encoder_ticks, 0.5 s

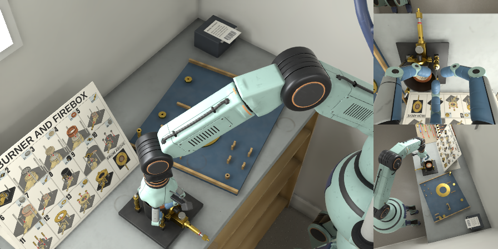R joints -50 44 75 -5 58 -8, 382 464 114, -1 -1 -100, 50 87 -1, 23, tips 0 -19 133, 16 10 133, -17 10 133. Torso joints 308. Base. Camera -48 901 1229, 39 -49 -78, -79 -61 0
1478,2547,2907,1993,2707,1963,23,0,-19,133,16,10,133,-17,10,133,308,0,0,2048

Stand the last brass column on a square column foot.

1585,2541,2840,2002,2773,1847,24,0,-20,133,17,10,133,-18,10,133,308,0,0,2048
